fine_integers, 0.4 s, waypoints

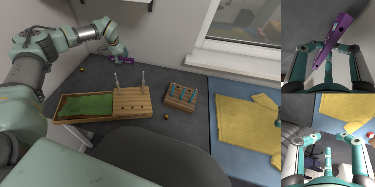R 347 -308 250, 0 0 -100, -17 -99 0, 44, tips 0 -30 147, 26 15 147, -26 15 147. L 671 355 81, 37 1 -93, 41 89 18, 18, tips 0 16 145, 18 -10 146, -14 -6 144. Base. Head 19 52. Camera 97 25 559, 58 21 -79, 33 -94 0
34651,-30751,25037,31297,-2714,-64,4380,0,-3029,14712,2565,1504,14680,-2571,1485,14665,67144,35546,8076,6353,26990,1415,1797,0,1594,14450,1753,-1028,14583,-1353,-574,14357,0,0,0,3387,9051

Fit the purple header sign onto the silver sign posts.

34666,-30771,25025,31305,-2711,-69,4393,0,-3038,14711,2570,1516,14674,-2575,1497,14659,59516,29631,11919,5209,27232,1234,236,0,1171,14282,707,-384,14092,-788,-475,14178,-4,-10,-1,3383,9049
